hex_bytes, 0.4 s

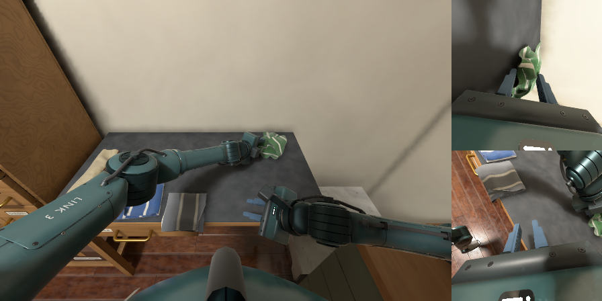R 66 441 258, -52 67 52, 32 -42 85, 24. L 135 484 564, 59 45 67, 30 -89 34, 42. Base. Head 0 42. Camera 1380, 0 67 74, 100 0 0

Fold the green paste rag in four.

800800800800800800C8C7FE80A8178008008009E6800800800800800
